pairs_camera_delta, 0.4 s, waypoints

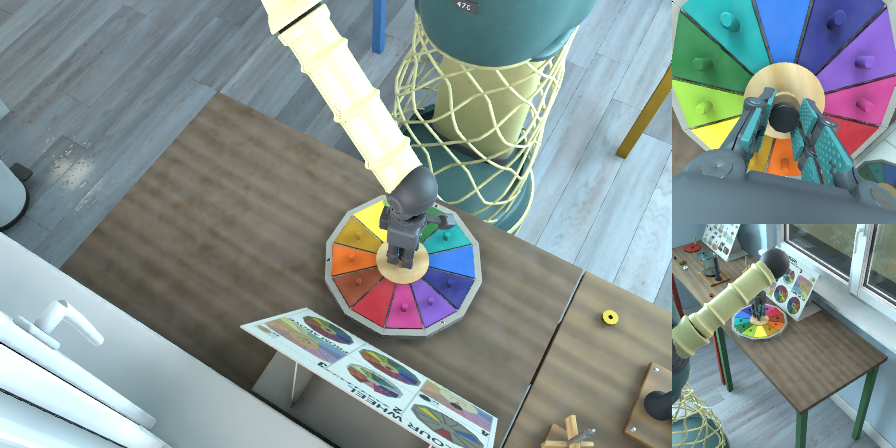R 134 53 1225, 4 48 88, -33 83 -44, 30. Camera 1977, -4 -48 -88

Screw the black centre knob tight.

position x=+1 y=+1 z=+0 grip=+17
